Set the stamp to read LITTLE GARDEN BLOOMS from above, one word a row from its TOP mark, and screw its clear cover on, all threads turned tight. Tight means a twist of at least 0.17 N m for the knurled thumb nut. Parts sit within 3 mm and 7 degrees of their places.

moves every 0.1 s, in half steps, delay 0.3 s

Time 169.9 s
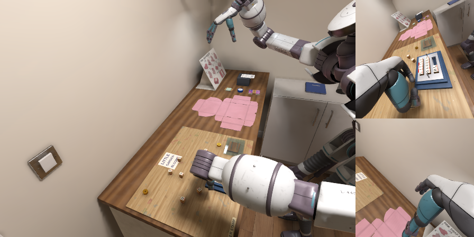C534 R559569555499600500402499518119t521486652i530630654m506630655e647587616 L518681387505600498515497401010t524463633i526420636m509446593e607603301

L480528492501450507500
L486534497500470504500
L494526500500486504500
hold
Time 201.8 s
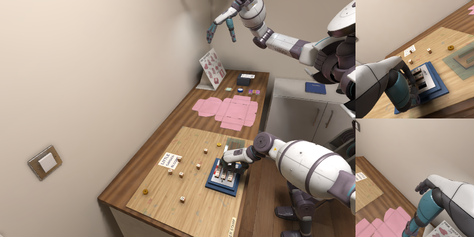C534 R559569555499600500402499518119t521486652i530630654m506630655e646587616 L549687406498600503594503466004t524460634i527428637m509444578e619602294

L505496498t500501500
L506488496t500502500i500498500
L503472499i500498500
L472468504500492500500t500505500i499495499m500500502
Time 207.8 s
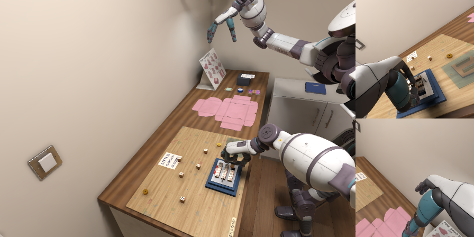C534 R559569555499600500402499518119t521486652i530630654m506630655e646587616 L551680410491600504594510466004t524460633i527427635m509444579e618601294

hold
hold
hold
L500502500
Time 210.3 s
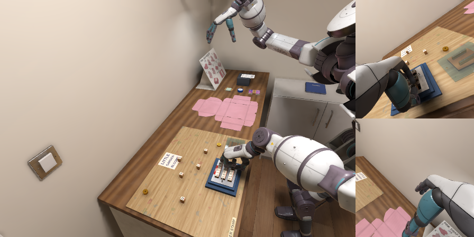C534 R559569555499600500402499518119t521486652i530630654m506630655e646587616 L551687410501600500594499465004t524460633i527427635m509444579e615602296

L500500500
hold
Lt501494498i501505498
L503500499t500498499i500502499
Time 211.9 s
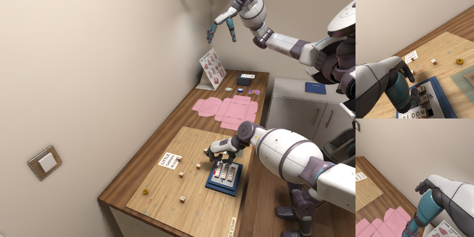C534 R559569555499600500402499518119t521486652i530630654m506630655e646587616 L530681418501600502595500470010t524463633i526421635m509445587e599600306

L384500550499492502500e430506575
L389512550499492502500e432504580
L400526543499494502500e444514574
L432534528e464518550
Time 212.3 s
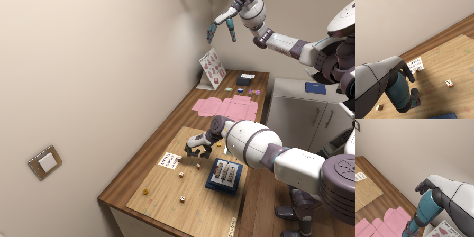C534 R559569555499600500402499518119t521486652i530630654m506630655e646587616 L504681429501600501597499476009t524463633i526421635m509446592e582600322

L467532512501498503500
L493522501
hold
L501500498
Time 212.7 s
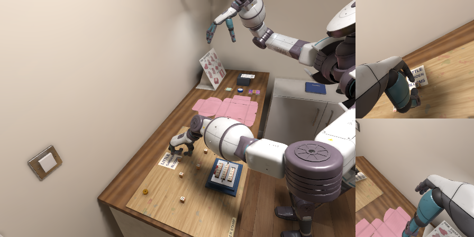C534 R559570555499600500402499518119t521486652i530630654m506630655e646587616 L489687435502600501598498479009t524463633i526421635m509446592e573603334

hold
hold
hold
L489512506i500499500
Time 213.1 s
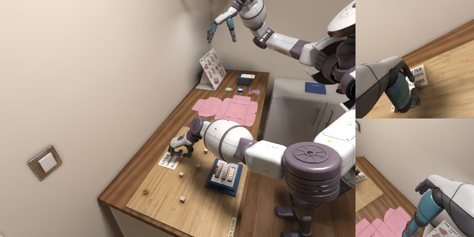C534 R559569555499600500402499518119t521486652i530630654m506630655e646587616 L489688435501600501598500479009t524463633i526421635m509446592e573603334

L480520511
L485522509
L496516505
L500510500
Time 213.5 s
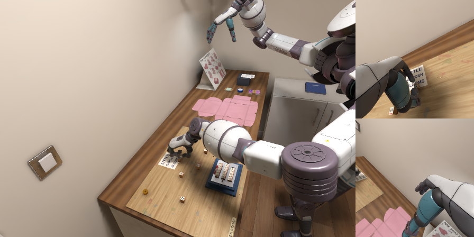C534 R559569555499600500402499518119t521486652i530630654m506630655e646587616 L487690436501600501598499479010t524463633i526420635m509446592e572605337

hold
hold
hold
Lt500498500i500501500
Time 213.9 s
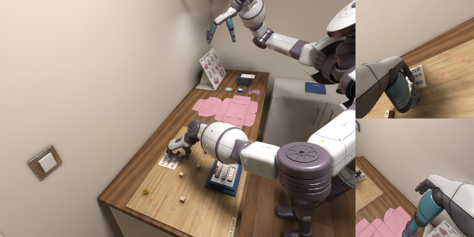C534 R559569555499600500402499518119t521486652i530630654m506630655e646587616 L486693437501600501598500479010t524463633i526420635m509446592e571606337

Lt500495500i500505500
hold
Li500505500
Lt500498500i500505500
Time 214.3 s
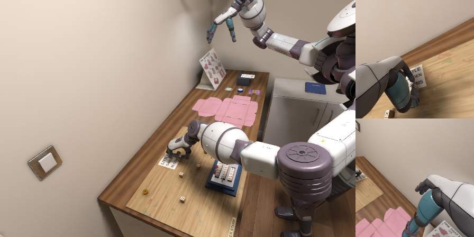C534 R559569555499600500402499518119t521486652i530630654m506630655e646587616 L486693437501600501598500479007t524461633i526421635m509446592e572606337

Lt500498500i501505500
Lt500500499i500501499
Lt501497497i501503497m500500497
L500498500t501495496i501505496m500501496
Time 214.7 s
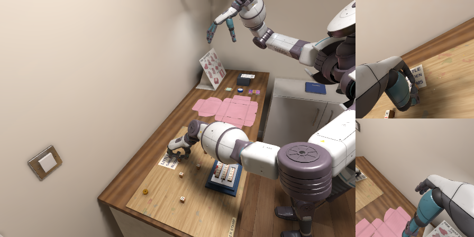C534 R559569555499600500402499518119t521486652i530630654m506630655e646587616 L486692437501600501598500479003t524459634i527426636m509446592e572606337

L500484500t501495497
L502466501500502500500t501493498i501506498m500500496e502480494
L510446497500510500500m500500496e505466487
L518434494499524497500m500500496
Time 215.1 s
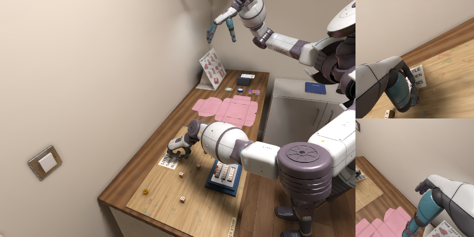C534 R559569555499600500402499518119t521486652i530630654m506630655e646587616 L486691437501600501598500479003t524459633i527426635m509447589e572605337

L531446489499544497500i501507497m500500496
L541462484500560496500e527464459
L547482480500564494500m500500496e525468465
L544490483500564494500
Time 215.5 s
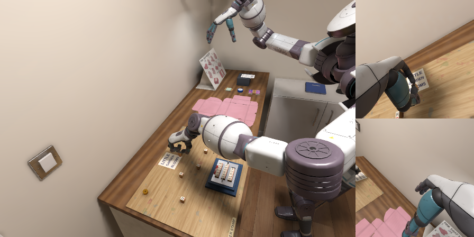C534 R559569555499600500402499518119t521486652i530630654m506630655e646587616 L490679436501600500592499461002t524459633i527426635m509446584e575598332

L544498483498564495500
L545500484498564495500m500499498
L547502485499566493500e508506490
L550502484499570493500e503506497
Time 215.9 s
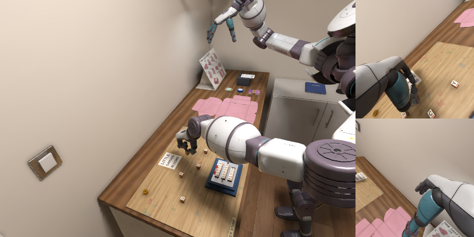C534 R559569555499600500402499518119t521486652i530630654m506630655e646587616 L500676432503600498564496423002t524459634i527426635m509446581e580595325

L553500483498576495500m500499499e499514502
L558502480496580494500e495520507
L558502480496582494500e491516511
L558500480495582496500e487510516
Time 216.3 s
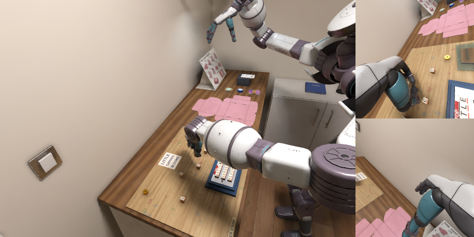C534 R559569555499600500402499518119t521486652i530630654m506630655e646587616 L511676428503600494517494402003t524459634i527426635m509445579e581597323

L560502481495582496500e483506521
L560502481493582497500e482502523
L558502479492582499500e482498523
L558500479494582500500e485496520
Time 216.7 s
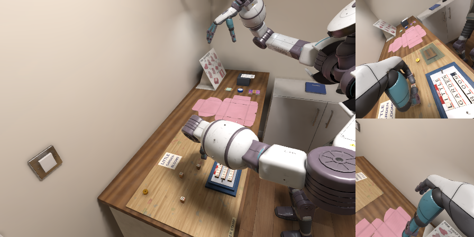C534 R559569555499600500402499518119t521486652i530630654m506630655e646587616 L523676424499600491457491410003t524459634i527426635m509445578e580599325

L558500479494582498500e486496518
L560502479494582500500e490494513
L560504479493580501500e491494511
L558504479493580501500e495492507
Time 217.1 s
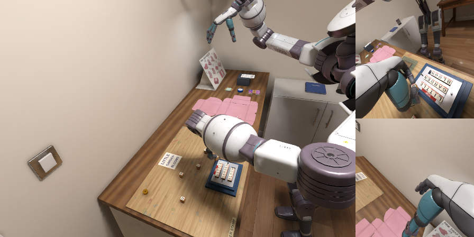C534 R559569555499600500402499518119t521486652i530630654m506630655e646587616 L536676419491599491413488451003t524459634i527426635m509445578e577598328

L559510477494582500500e497496503
L550514479496570500500e500498500
L536524487497548501500
L518520492497526501500
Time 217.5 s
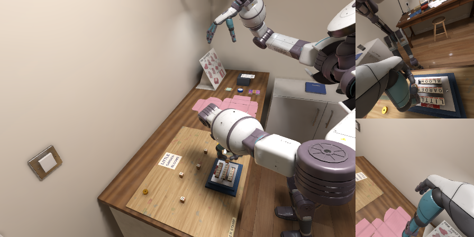C534 R559569555499600500402499518119t521486652i530630654m506630655e646587616 L549677415484599496402485510003t524459634i527426635m509445578e577597329

L508512497498510499500
hold
hold
hold
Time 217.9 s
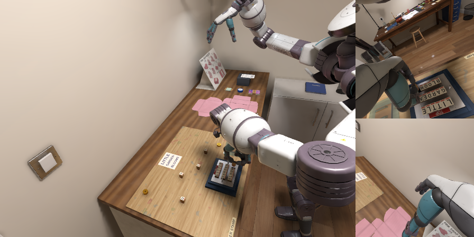C534 R559569555499600500402499518119t521486652i530630654m506630655e646587616 L554680413483598499407484533003t524459634i527426635m509445578e577598329

L499506502498502506500
L499512502498504510500
L500514500
L499514497
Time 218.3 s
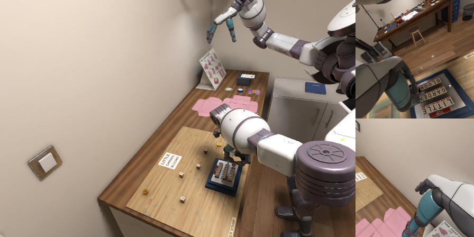C534 R559569555499600500402499518119t521486652i530630654m506630655e646587616 L553681413481598498407483534003t524459634i527426635m509445578e577598329

L499516497
L497514497
L497510497
L501508498
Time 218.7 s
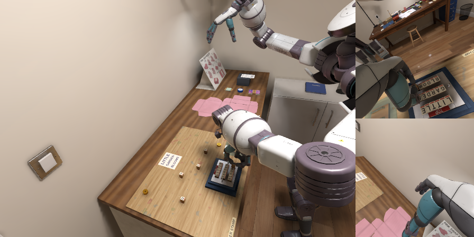C534 R559569555499600500402499518119t521486652i530630654m506630655e646587616 L553684413479598498408481535003t524459634i527426635m509445578e577599329

L502506501
L500504500
L500502500499500497500
L503502499497500492500
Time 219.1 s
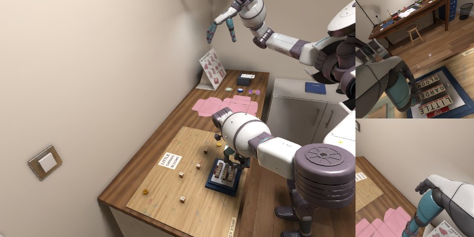C534 R559569555499600500402499518119t521486652i530630654m506630655e646587616 L553686413479598498408481535003t524459634i527426635m509445578e577600329

L500502500496500488500
L496502500495500485500
L497502501498500488500
L498504499502500494500e497494503
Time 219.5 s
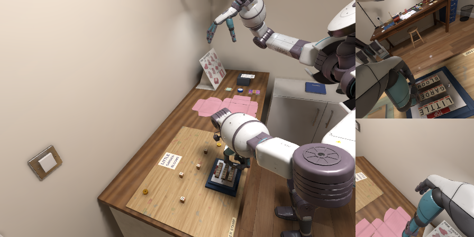C534 R559569555499600500402499518119t521486652i530630654m506630655e646587616 L553687413484599497407486535003t524459634i527427635m509445578e576601331

L499504497504500502500e502494494
L500502500504500506500
hold
L500500500
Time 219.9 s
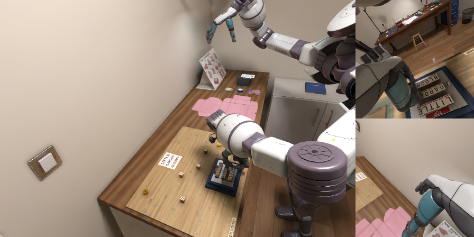C534 R559569555499600500402499518119t521486652i530630654m506630655e646587616 L553688413489599497407490535003t524459634i527427635m509445578e575601332

hold
hold
Lt500494497i501505498
Lt500498499i500502499
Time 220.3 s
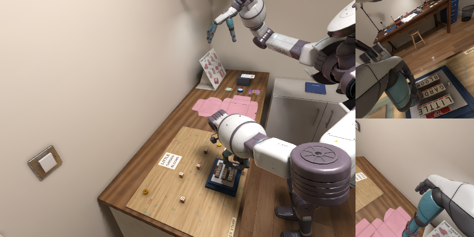C534 R559569555499600500402499518119t521486652i530630654m506630655e646587616 L553688413487599498407488535003t524459634i527427635m509445578e575601331

Lt500501500i500499500
hold
Lt500502500i500498500
Lt500503500i499496500m500501504
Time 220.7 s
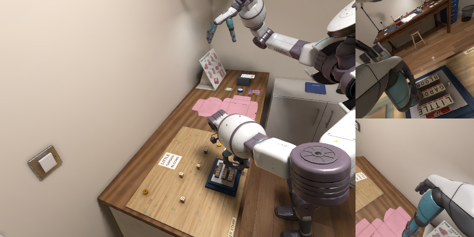C534 R559569555499600500402499518119t521486652i530630654m506630655e646587616 L553688413487599498407488535003t524459634i527426635m509445578e575601331

Lt500503500i499495500m500500507
Lm500500507
Lm500500508
Lm500500507
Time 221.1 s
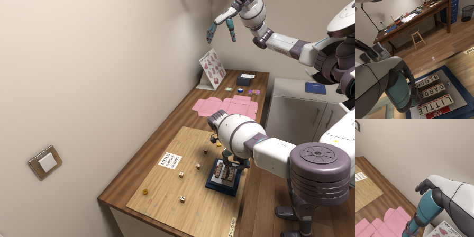C534 R559569555499600500402499518119t521486652i530630654m506630655e646587616 L553688413487599498407488535008t524462634i526423635m509445582e575601331

Lm499501506
L503498499
L503492499
L501476498
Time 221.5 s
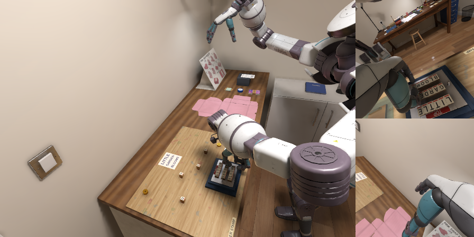C534 R559569555499600500402499518119t521486652i530630654m506630655e646587616 L553688413487599498407488535010t524463634i526421635m509445591e575601331

L500462500
L502454501
L502454501
L500454500e501476498
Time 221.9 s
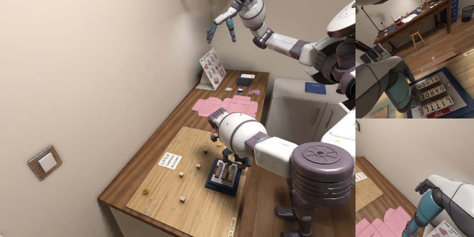C534 R559569555499600500402499518119t521486652i530630654m506630655e646587616 L553683412486599498407488535009t524463634i526421635m508446592e576599330

L498458499
L501474498
hold
L500500500
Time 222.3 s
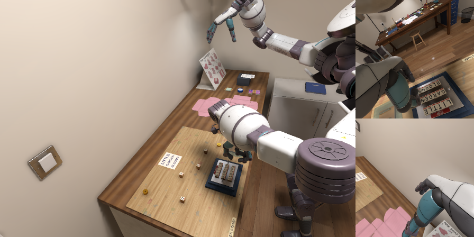C534 R559569555499600500402499518119t521486652i530630654m506630655e646587616 L553673413487599498407488535009t524463634i526421635m508446592e577595329

hold
hold
hold
Lt500501501i500498502m500500501
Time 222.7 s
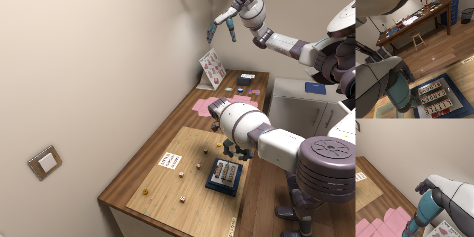C534 R559569555499600500402499518119t521486652i530630654m506630655e646587616 L553671412487599498407488535009t524463634i526421635m508446592e577594329

Lt500508509i498488512m500501512
Lt501522518i498471519m499486539
Lt499538518i501461516m498451557
Lt498541509i504467506m498427547
Lt499527502i503483500m499437523
Lt498513499i504491498m500469505
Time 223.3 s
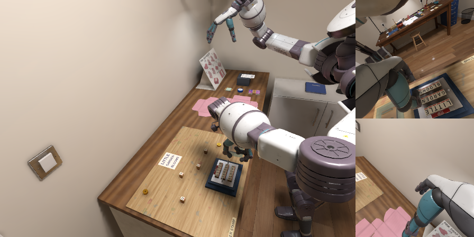C534 R559569555499600500402499518119t521486652i530630654m506630655e646587616 L553671412487599498407488535036t525477647i524399652m507443619e577594329

Lt499506499i503495499m500488500
Li502496499
Lm500497499
L502500505t499495501i500507501m500503499
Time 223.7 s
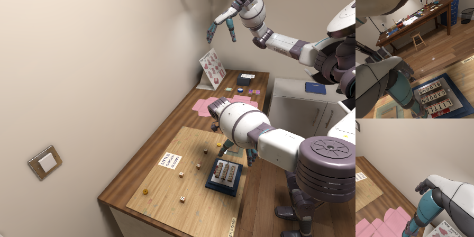C534 R559569555499600500402499518119t521486652i530630654m506630655e646587616 L553671413487599498407488535118t522512653i528373654m506373655e577594329

L504498517501500498500t499491501i500511501m500508499
L506496526t500489501i500513501m500510500
L508496533500500496500t500489500i500511500m500511500
L512496544t500489500i500510500m500511500
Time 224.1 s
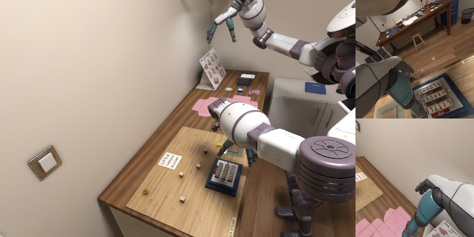C534 R559569555499600500402499518119t521486652i530630654m506630655e646587616 L554671413487599498407488535117t522511653i530375655m506372654e576594330

L514498555500500494500t500489500i500511500m500511500e474498543
L517500565502502494500t500489500i500511500m500511500e470498552
L518500568502502494500t500489500i500511500m500511500e469504554
L522504567501500492500t500489500i500504500m500511500e470512552
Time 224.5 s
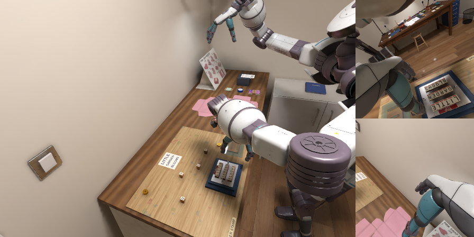C534 R559569555499600500402499518119t521486652i530630654m506630655e646587616 L556671422490599498407491535089t521497653i530389655m506386654e571595337

L518500568503500493500t500496500i500504500m500505500e473508556
L515506564502500494500t500497500i500504500m500505500e475510555
L515514558502500494500t500498500m500504500e479514552
L516522552500500494500t500497500e481520546
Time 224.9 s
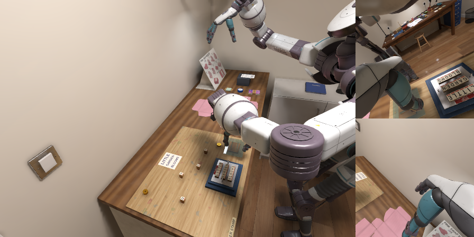C534 R559569555499600500402499518119t521486652i530630654m506630655e646587616 L560671437495600499407496536064t521484653i529400655m506399654e564596349

L513524548502502496500t500497500i500503500m500501500e484518543
L511530537502502496500t500499500i501500500m500501500e488520534
L506526522t500499500i500501500
L504524510i500499500
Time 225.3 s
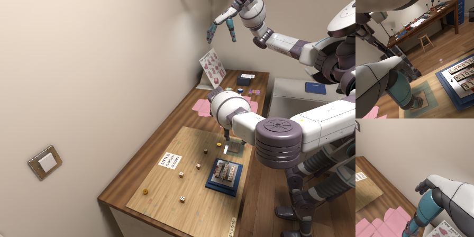C534 R559569555499600500402499518119t521486652i530630654m506630655e646587616 L563674449499600500407500536057t522482653i529404655m506404654e560600360

L502520505
L501516503
L499508502
hold
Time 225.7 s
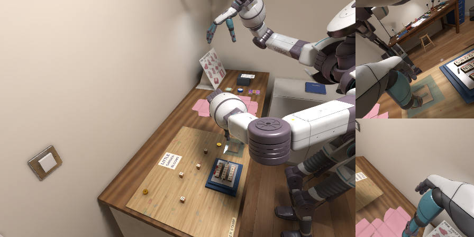C534 R559569555499600500402499518119t521486652i530630654m506630655e646587616 L565680454501600500407501536056t522481653i530405655m506404654e559603364

hold
hold
L500522500
L500544500
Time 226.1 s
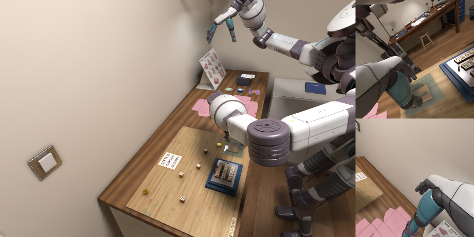C534 R559569555499600500402499518119t521486652i530630654m506630655e646587616 L565681454501600500407500536056t522480653i530404655m506404654e559604364

L500540500e500516504
L500520500
L500506500
hold
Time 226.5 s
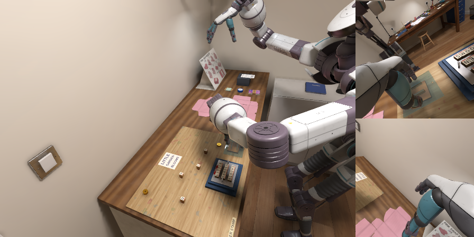C534 R559569555499600500402499518119t521486652i530630654m506630655e646587616 L565688454501600500407501536056t522480653i530404655m506404654e559607365

hold
L500502500
Lt500498500i500502500m500501500
Lt500495500i500505500m500505500
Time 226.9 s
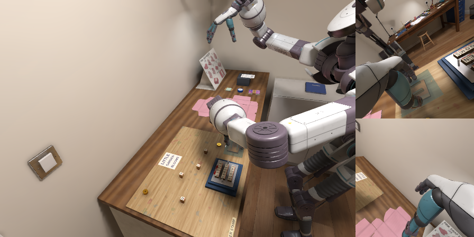C534 R559569555499600500402499518119t521486652i530630654m506630655e646587616 L565689454501600500407501537056t522480653i530405655m506404654e559607365

hold
Lt500496500i500506500m500504500
Lt500496500i500506500m500504500
Li500506500m500504500
Lt500496500i500506500m500504500
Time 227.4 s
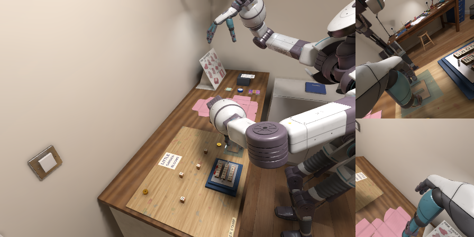C534 R559569555499600500402499518119t521486652i530630654m506630655e646587616 L565689454501600500407501536047t522476653i530408655m506409654e559607365

Lt500496500i500506500m500504500
Lt500496500i500507500m500504500
Lt499496500i500507499m500504500
Lt499501500i500507499m500504500
